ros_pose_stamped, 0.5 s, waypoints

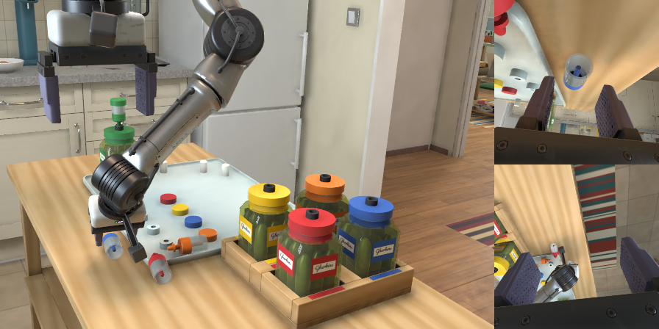R 517 10 1190, 0 0 -100, 0 -100 0, 94. L 179 110 861, -57 7 -82, -11 -99 0, 50. Base. Camera 1127 -144 1330, -82 47 -32, 49 87 4
right_pose: {position: {x: 0.5174, y: 0.0097, z: 1.1901}, orientation: {x: 1.000, y: 0.000, z: 0.000, w: 0.000}}
right_gripper: {position: 0.0940}
left_pose: {position: {x: 0.1792, y: 0.1101, z: 0.8610}, orientation: {x: -0.952, y: 0.054, z: 0.301, w: 0.018}}
left_gripper: {position: 0.0501}
base: {forward: 0.0000, left: 0.0000, turn_left: 0.000}

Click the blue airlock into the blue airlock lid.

right_pose: {position: {x: 0.5176, y: 0.0097, z: 1.1902}, orientation: {x: 1.000, y: 0.000, z: 0.000, w: 0.000}}
left_pose: {position: {x: 0.1517, y: 0.1128, z: 0.8254}, orientation: {x: -0.953, y: 0.055, z: 0.298, w: 0.015}}
left_gripper: {position: 0.0101}
